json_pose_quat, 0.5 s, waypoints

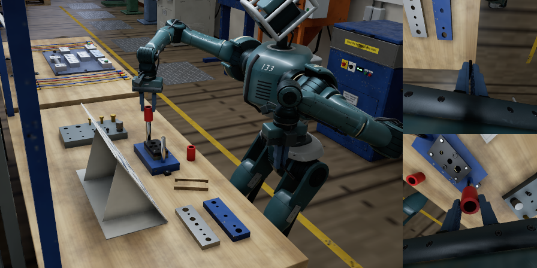R 458 -222 191, -1 -1 -100, 88 -48 0, 32. L 287 400 239, -1 -1 -100, -99 16 0, 5. Base. Camera 937 1211 809, -40 -81 -43, -90 43 4
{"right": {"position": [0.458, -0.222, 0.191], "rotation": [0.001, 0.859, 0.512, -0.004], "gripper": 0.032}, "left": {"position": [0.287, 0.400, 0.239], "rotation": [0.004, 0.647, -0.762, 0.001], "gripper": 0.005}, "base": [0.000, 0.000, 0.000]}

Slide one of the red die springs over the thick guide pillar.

{"right": {"position": [0.459, -0.222, 0.140], "rotation": [0.001, 0.859, 0.511, -0.004], "gripper": 0.000}, "left": {"position": [0.287, 0.400, 0.240], "gripper": 0.000}}
